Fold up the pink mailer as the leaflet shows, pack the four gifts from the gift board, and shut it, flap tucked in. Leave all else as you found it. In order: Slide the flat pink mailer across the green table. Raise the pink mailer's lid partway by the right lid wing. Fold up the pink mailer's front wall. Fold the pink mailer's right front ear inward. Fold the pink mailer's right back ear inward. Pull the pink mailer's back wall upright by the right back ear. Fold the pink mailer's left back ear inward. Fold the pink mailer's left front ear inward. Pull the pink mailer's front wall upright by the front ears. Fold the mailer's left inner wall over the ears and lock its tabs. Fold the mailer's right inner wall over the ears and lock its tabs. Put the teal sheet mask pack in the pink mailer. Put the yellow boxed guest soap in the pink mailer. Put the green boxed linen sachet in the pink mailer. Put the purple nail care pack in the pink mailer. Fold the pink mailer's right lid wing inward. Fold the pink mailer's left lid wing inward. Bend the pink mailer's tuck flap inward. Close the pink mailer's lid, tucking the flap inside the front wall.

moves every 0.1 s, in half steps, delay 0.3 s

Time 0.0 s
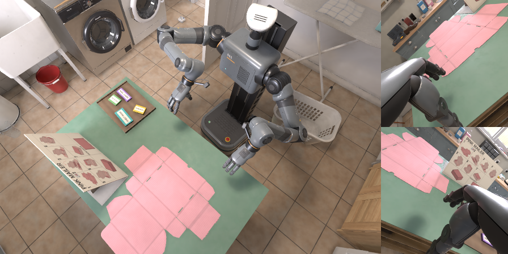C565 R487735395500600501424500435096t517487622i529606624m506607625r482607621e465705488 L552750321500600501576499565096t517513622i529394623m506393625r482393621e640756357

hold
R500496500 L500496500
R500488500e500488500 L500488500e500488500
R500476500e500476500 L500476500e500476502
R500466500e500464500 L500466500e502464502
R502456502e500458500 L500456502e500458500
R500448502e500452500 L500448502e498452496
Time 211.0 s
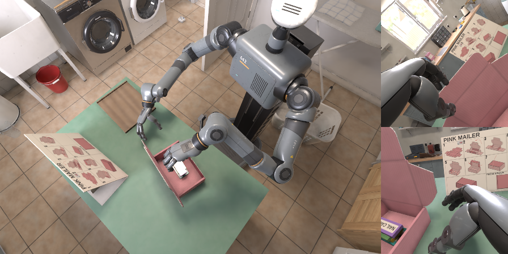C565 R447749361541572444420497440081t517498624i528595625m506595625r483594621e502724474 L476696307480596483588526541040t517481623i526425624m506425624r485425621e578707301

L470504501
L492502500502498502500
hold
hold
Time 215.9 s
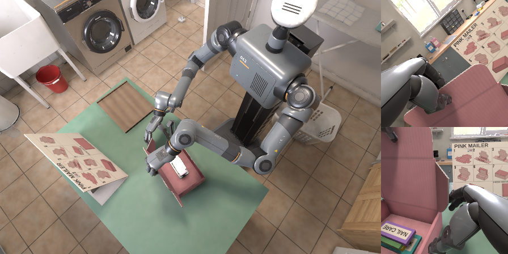C565 R461750347523578441417484447082t517498624i528597624m506595625r483595621e514735465 L460711305480597486581524554000t517463622i524449623m506449624r487448621e570709308

R512506434501516520500i500497500e538520431
R500510434499516518500e516508439
R488512442499516516500i500501499e502500450
R487512456498514514500i500503499e507500458
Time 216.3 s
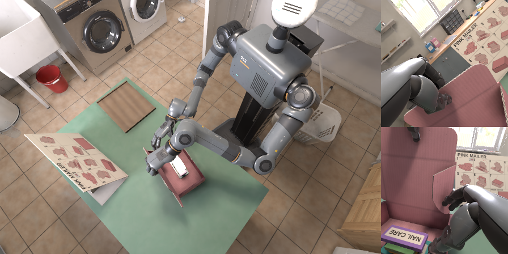C565 R467750335502580440414471458079t517498624i528591625m506595625r483595621e525741452 L460711306479597486581525554000t517463622i524449623m506449624r487448621e570709308

R510498492498508510500i500504500
R535482529500502504500i500503500
R548464554502500500500i500503500
R546446565506498500500
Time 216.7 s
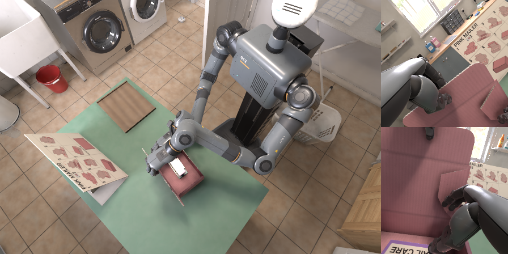C565 R466751327488579439414461467079t517498624i528592625m506595625r483595621e528742444 L460711305479597486581525554000t517463622i524449624m506450624r487450621e570709308

R528428561514498502500i500502500
R506412552520498503500i500501500e458490515 L498510500
R493404544522498503500e440486496
R487402542524496503500i500499500
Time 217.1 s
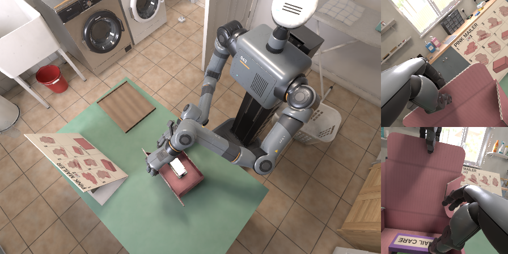C565 R475742338487580441414461466081t517498624i528595625m506595625r483595621e531743454 L460711305479597486581525554000t517463622i524449624m506450624r487450621e570709308

R487402542524496503500
R489404538524496503500
R489420532520498503500
R491440524516498501500
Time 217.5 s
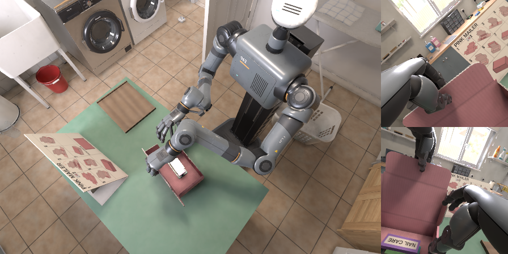C565 R474719349485589456416465458081t517498624i528595625m506595625r483595621e519740450 L460711305479597486581525554000t517463622i524449624m506450624r487450621e570709308

R494468514
R498488504
hold
hold
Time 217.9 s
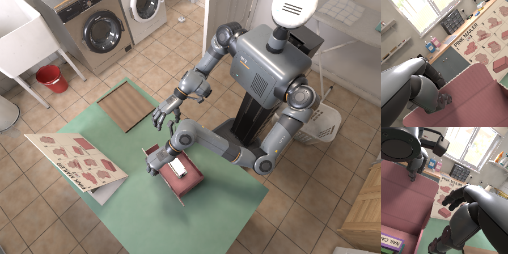C565 R472706355484593466417468453080t517498624i528595625m506595625r483595621e510735443 L460711305479597486581525554000t517463622i524449624m506450624r487450621e570709308

Rt500502500i500497500m500498500r500498500 L498506500t504480492i499510495m500509495r500503499
Rt500507500i499492500m500492500r501492500 L498500500t501493498i500504499m500503499r500501500
Rt500511500i499488500m500489500r501489500 L498496500t500501500i500499500m500499500r500499500
Rt500511500i499488500m500488500r501489500 L500488502t500501500i500499500r500499500
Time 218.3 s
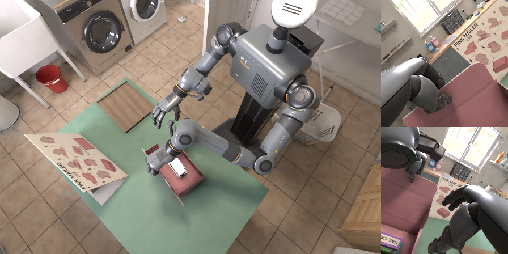C565 R472706355484593466417469453078t517499624i528593625m506594625r483594621e510735443 L460711305480597487581524554000t517463623i524448624m506450624r487449621e570709308

Rt500510500i499488500m500488500r501489500 L506464502t500501500i500498500m500498500r500498500
Rt500510500i500495500m500495500r500495500 L514440500t500501500i500498500m500498500r500497500
Rt500508500i500495500m500494500r500495500 L537442481t500505500i501493500m500492500r499493500
R500498496502500502500t500501500m500498500r500497500 L561456458t500511500i501487500m500485500r499484501e539492469
